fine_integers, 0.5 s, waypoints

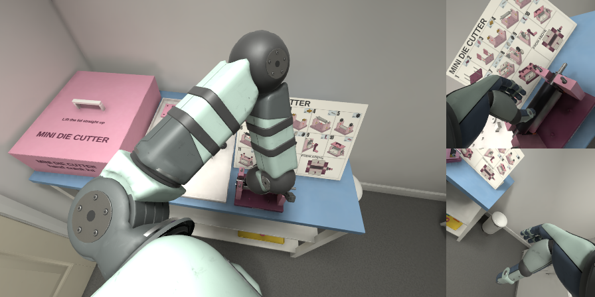R 389 -413 240, 2 -1 -100, 94 34 1, 81, tips 13 -10 103, 18 89 104, 4 90 105, -10 90 102. L 421 161 123, 2 -1 -100, -91 -41 -1, 31, tips 13 -17 104, 18 -61 106, 3 -61 106, -10 -61 102. Base. Head 43 55. Camera 106 47 741, 41 39 -82, 69 -73 0
38879,-41250,23983,17924,25563,53,8060,1300,-1016,10295,1784,8935,10414,369,8957,10517,-1017,8976,10229,42122,16066,12311,26394,-17028,298,3103,1298,-1740,10445,1787,-6117,10577,328,-6090,10570,-1049,-6128,10217,0,0,0,7592,9632

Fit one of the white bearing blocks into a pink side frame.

38879,-41203,24002,17921,25556,32,8060,1304,-1032,10291,1776,8866,10405,376,9010,10451,-1010,8973,10232,37896,31273,15424,20389,-23743,130,3127,1288,-1665,10449,1778,-6159,10573,328,-6190,10570,-1049,-6229,10217,-1,-3,-3,7581,9631
